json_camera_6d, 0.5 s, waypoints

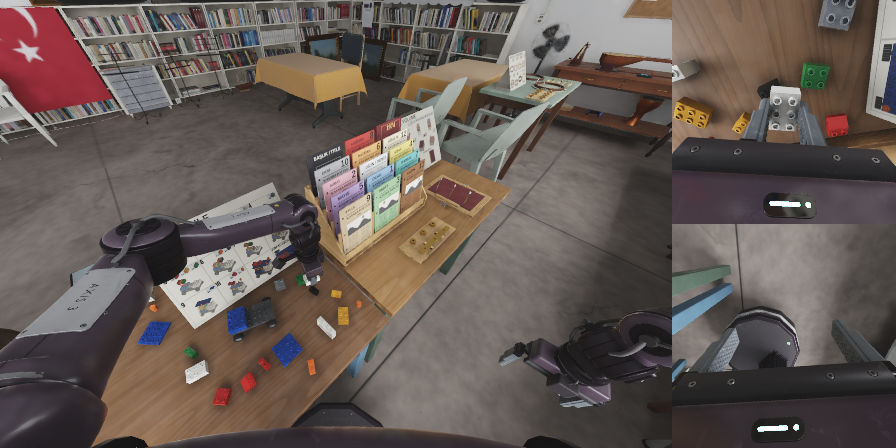R 449 353 510, 0 70 71, 77 45 -44, 110. L -81 172 734, 0 69 73, -43 -65 62, 30. Base. Head 0 46. Camera 716, 0 -70 -72
{"right": {"position": [0.449, 0.353, 0.510], "rotation": [0.633, -0.552, 0.543, 0.774, 0.454, -0.442], "gripper": 0.110}, "left": {"position": [-0.081, 0.172, 0.734], "rotation": [-0.901, 0.314, -0.299, -0.434, -0.653, 0.620], "gripper": 0.030}, "base": [0.000, 0.000, 0.000], "head": [-0.001, 0.798]}

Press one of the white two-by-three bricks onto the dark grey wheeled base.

{"right": {"position": [0.448, 0.353, 0.509], "rotation": [0.633, -0.553, 0.542, 0.774, 0.453, -0.442], "gripper": 0.110}, "left": {"position": [-0.193, 0.208, 0.678], "rotation": [-0.893, 0.322, -0.315, -0.450, -0.643, 0.620], "gripper": 0.001}, "base": [0.000, 0.000, 0.000], "head": [0.001, 0.800]}
